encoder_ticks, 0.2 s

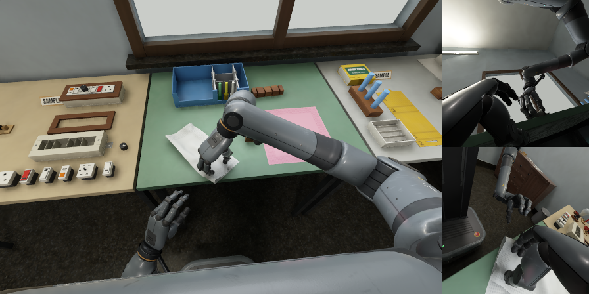R joints 35 38 -49 111 77 -81 -52, 435 -25 799, 5 -10 -99, -43 90 -11, 38, tips 17 19 123, 26 72 124, 6 74 124, -13 40 67. L joints -35 21 -35 94 -5 64 13, 323 83 780, 75 -64 -15, -20 -1 -98, 64, tips 17 -6 123, 27 -87 124, 6 -87 124, -13 -40 67. Torso joints 619. Base. Camera 120 -7 1362, 56 -5 -82, -9 -100 0
2451,2478,1492,3316,2919,1125,1455,38,17,19,123,26,72,124,6,74,124,-13,40,67,1650,2292,1654,3123,1986,2779,2194,64,17,-6,123,27,-87,124,6,-87,124,-13,-40,67,619,0,0,2048

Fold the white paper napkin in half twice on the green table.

2431,2478,1515,3288,2963,1144,1404,44,17,18,123,27,80,126,6,78,126,-13,40,66,1651,2292,1655,3123,1987,2778,2195,64,17,-6,123,27,-87,124,6,-87,124,-13,-40,66,618,0,0,2048
